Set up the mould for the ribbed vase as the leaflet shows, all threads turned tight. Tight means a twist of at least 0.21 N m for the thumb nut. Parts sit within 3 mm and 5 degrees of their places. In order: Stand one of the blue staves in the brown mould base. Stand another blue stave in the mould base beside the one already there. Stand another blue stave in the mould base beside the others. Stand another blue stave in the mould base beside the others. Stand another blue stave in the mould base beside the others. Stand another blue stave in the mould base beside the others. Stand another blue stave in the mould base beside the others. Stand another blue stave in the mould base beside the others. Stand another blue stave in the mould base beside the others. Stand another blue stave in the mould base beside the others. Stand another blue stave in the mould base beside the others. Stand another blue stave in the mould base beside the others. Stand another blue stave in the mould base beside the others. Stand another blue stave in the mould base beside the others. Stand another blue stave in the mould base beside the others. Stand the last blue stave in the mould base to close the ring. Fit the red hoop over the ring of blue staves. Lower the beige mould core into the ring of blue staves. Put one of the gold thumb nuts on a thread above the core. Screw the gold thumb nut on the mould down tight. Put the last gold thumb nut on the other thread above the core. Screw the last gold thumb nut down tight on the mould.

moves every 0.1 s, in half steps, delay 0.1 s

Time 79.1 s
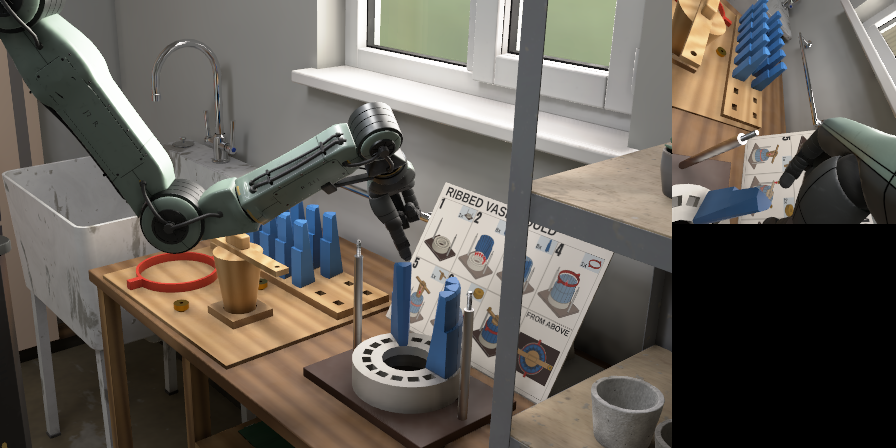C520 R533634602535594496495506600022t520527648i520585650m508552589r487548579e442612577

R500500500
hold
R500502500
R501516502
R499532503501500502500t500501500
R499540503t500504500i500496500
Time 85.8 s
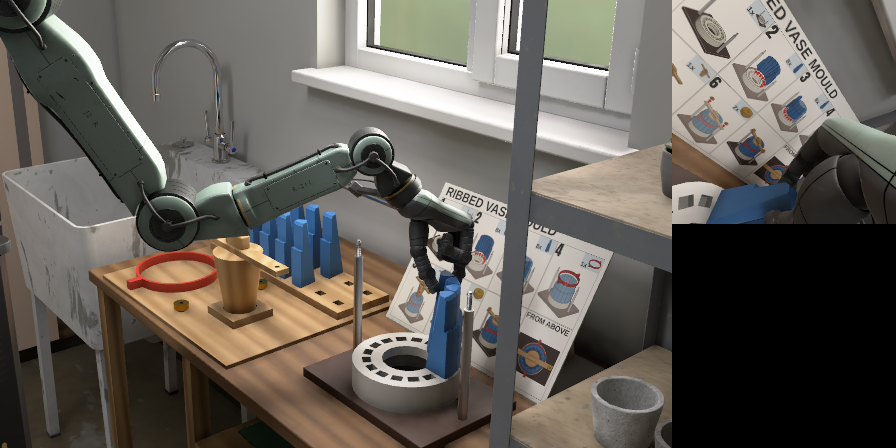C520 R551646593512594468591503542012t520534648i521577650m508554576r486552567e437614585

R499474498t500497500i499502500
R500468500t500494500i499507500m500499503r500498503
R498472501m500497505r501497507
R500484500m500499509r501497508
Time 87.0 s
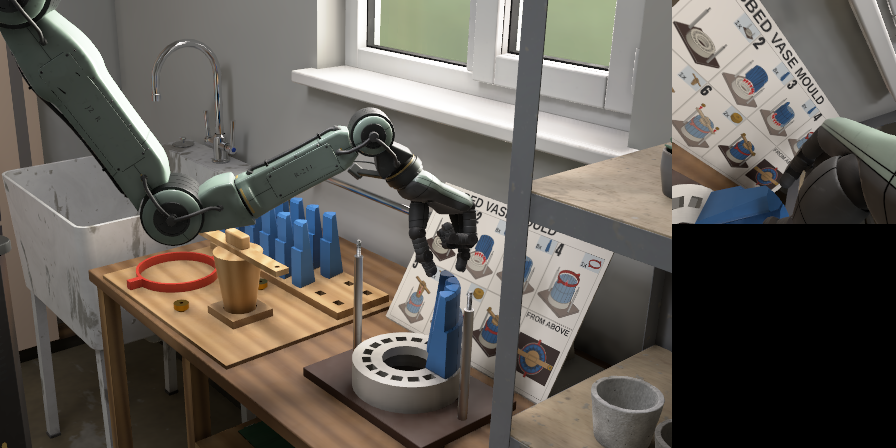C520 R551637593512594467591503542021t519528648i520585650m508552589r486549579e439611586

R500476500e498474501
hold
hold
hold
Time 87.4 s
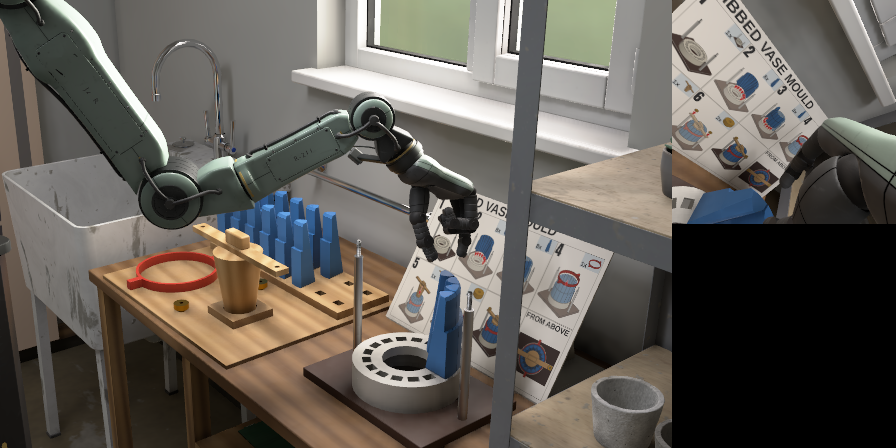C520 R551631593512594467591503542022t519528648i520585650m508552589r486549579e439605586

hold
R488498514504498502500
R476500530509498504500
R466504545513496506500
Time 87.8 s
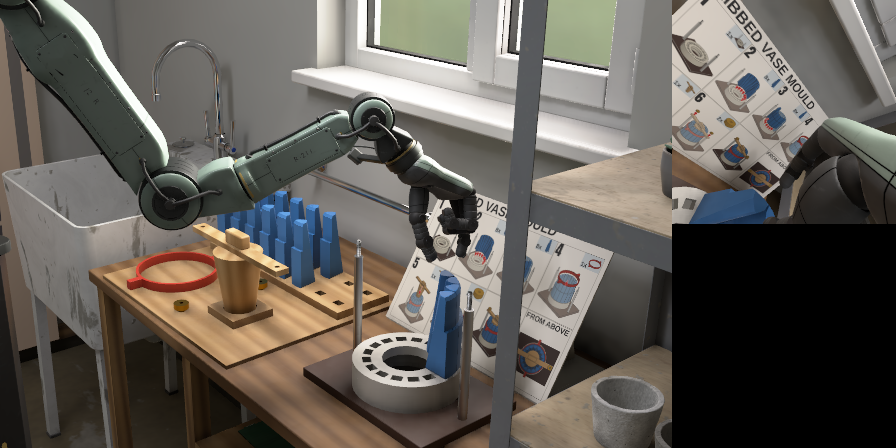C520 R550632594511594469591503542022t519528648i520585650m508552589r486549579e439605586

R459506557518494510500
R451506566522494513500
R443506573524494514500
R441508577524494514500
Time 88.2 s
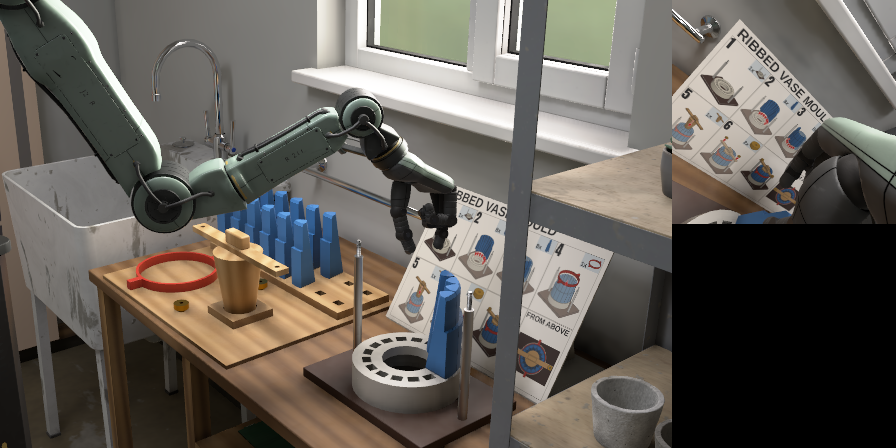C520 R541633607506598481589503546022t519528648i520585650m508552589r486549579e435607587

R442508578525494515500
R442508578525494515500
R442510578525494515500
R442510578524494516500
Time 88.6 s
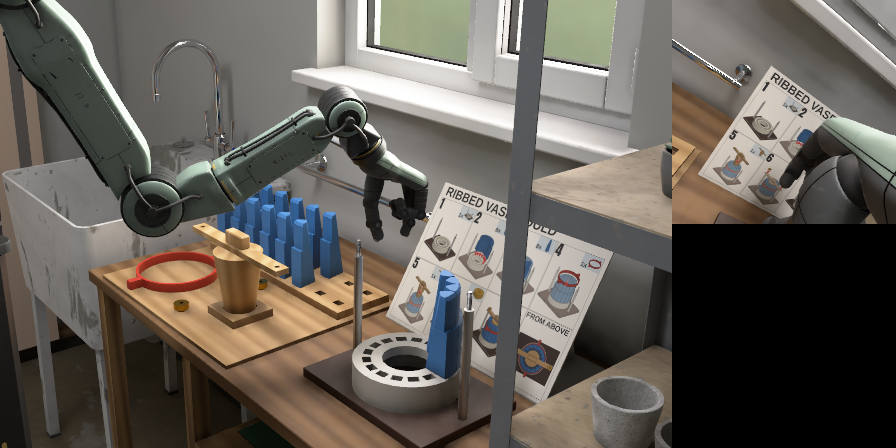C520 R528634625496600500586503551022t519528648i520585650m508552589r486549579e429610589

R443508577524492516500
R443508577525492518500
R444510579525494518500
R443510580524494516500
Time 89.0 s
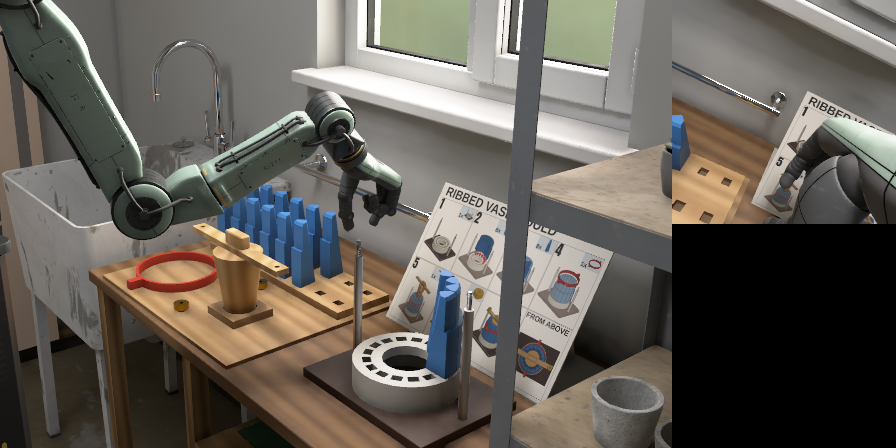C520 R515636643484597517583504556022t519528648i520585650m508552589r486549579e425611590

R442510578524494516500
R443510577525494518500
R443512577525494518500
R447514575524494516500
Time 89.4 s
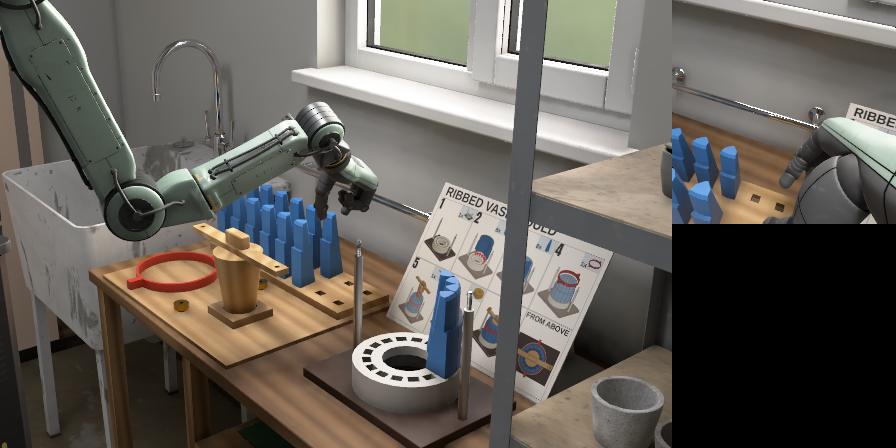C520 R502638662471590532580504560022t519528648i520585650m508552589r486549579e420613592

R449516572521494516500
R457516560517496513500
R466518548513496511500
R478522529511498507500
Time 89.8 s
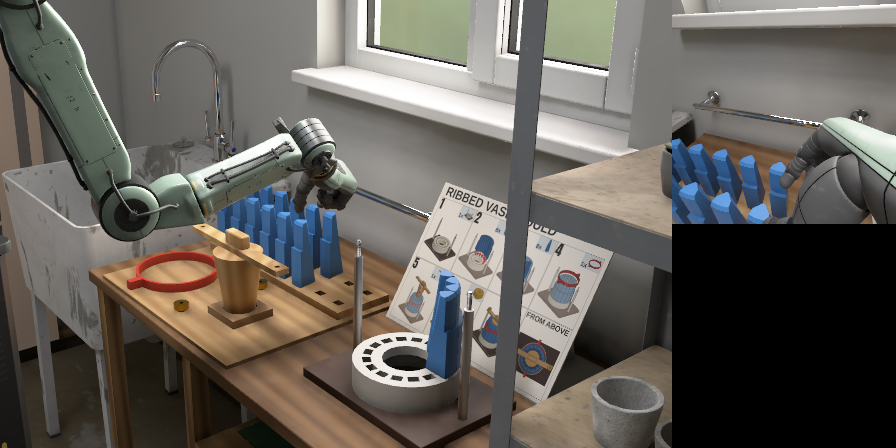C520 R491641678459580543576504565022t519528648i520585650m508552589r486549579e417614594

R490522515
R496514505
R498504501501500502500
hold
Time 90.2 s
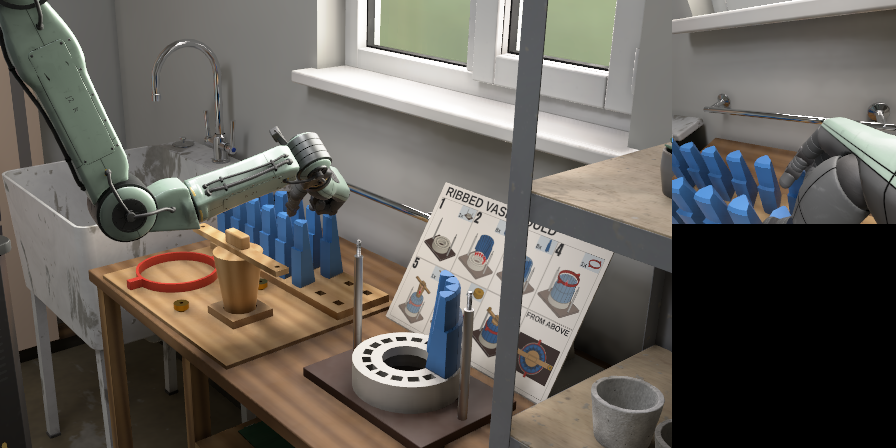C520 R487645682456577547576503565022t519528648i520585650m508552589r486549579e416614594

hold
R502516499
R502532499499500498500t500501500i500497500
R500538500t500504500i500494500
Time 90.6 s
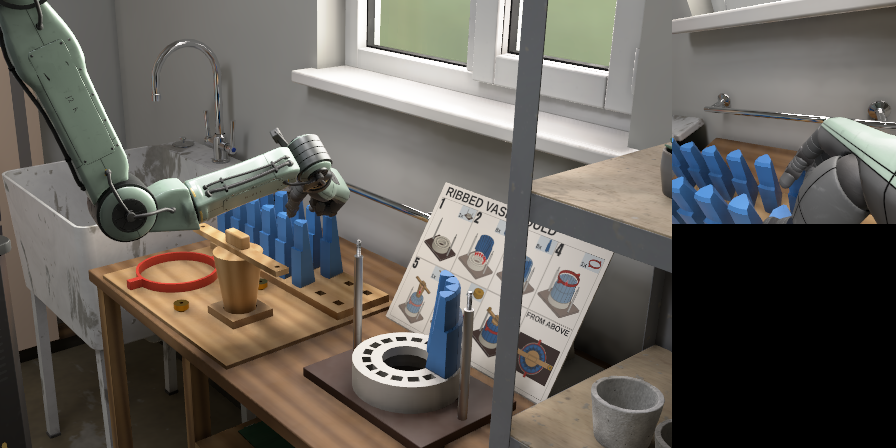C520 R487647682456576547575503566022t519528648i520585650m508552589r486549579e416614594

R500538500
R500534500t500504500i501494500
R500528500t500503500i501494500
Rt500503500i501494500
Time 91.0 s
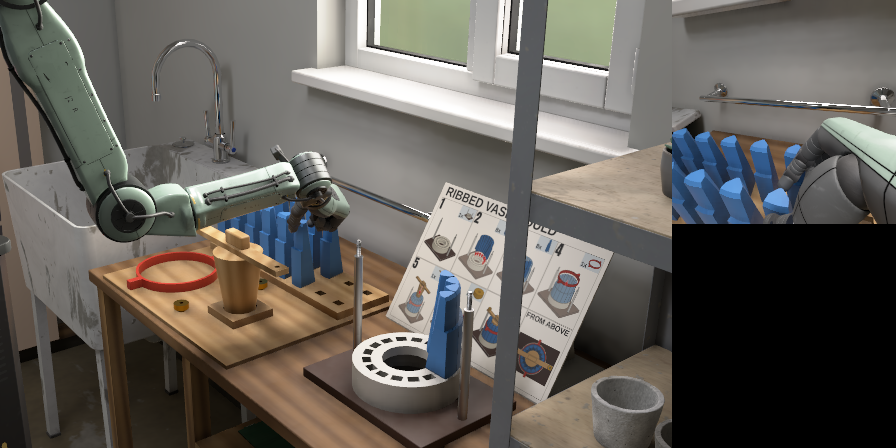C520 R487655682456577547575503566015t520532648i520579650m508552590r486549579e416614594

R500504500t500503500i501494500
Ri500495499
Rt501510497i502489496m500500497r500500498
Rt502518495i503482494m500499496r500500496
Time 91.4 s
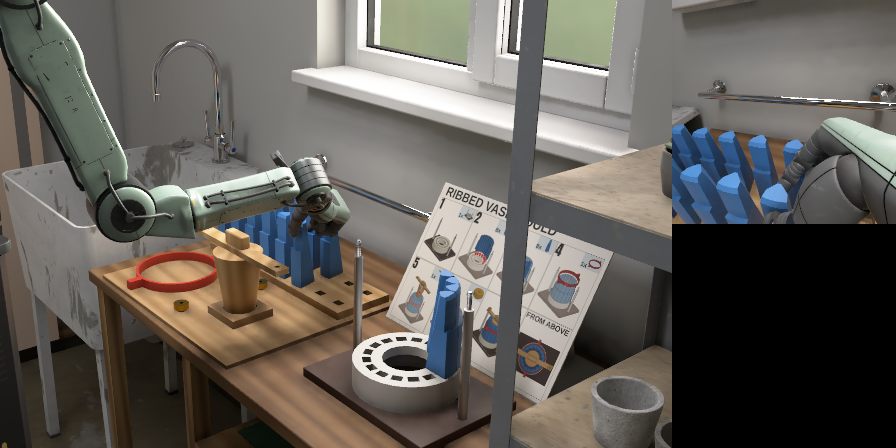C520 R487657682456577547575503566012t520533649i521575651m508553590r486549579e415614594

Rt502520494i503481493
Rt502520494i503480493m500500496r500500497
Rm500500496r500500497
Rm500500496r500500497
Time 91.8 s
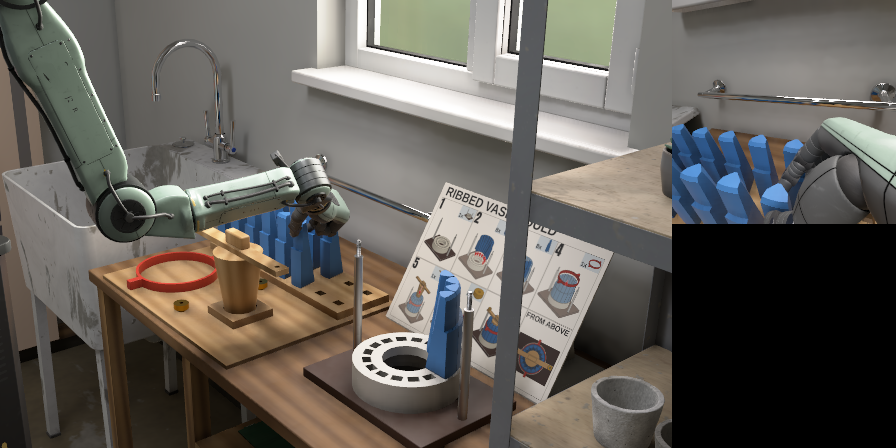C520 R487657682456577547575503566009t520534648i521574650m508552585r486549575e415614594

R500498500m500500496r500501497
R500490500m500500496r500501497
R500480500
R500472500m500501497r500501497
